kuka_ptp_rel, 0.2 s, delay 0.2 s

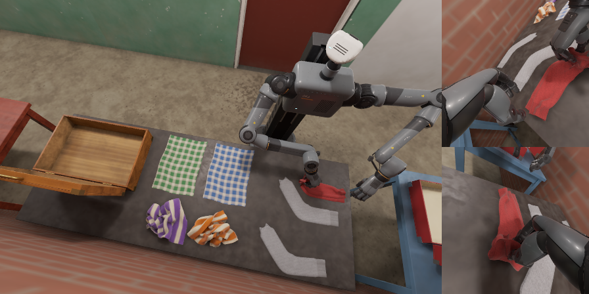R joints 50 32 -75 113 35 -66 43, 443 93 802, -8 -9 -99, 65 75 -12, 3, tips 16 30 124, 24 49 124, 6 51 126, -13 48 121. L joints 9 107 -30 132 76 -28 20, 482 310 900, 0 0 -100, -87 48 0, 40, tips 17 -18 123, 26 -75 124, 6 -75 124, -15 -75 121. Torso joints 615. Base. Camera 830 -405 1999, -39 -4 -92, -16 99 3

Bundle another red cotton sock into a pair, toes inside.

R: PTP_REL {A1 4.23, A2 -3.22, A3 0.39, A4 -4.50, A5 6.80, A6 -2.79, A7 -4.14}
R: GRIP(0.0)
L: PTP_REL {A1 -0.04, A2 0.18, A3 0.02, A4 0.13, A5 -0.09, A6 0.11, A7 0.18}
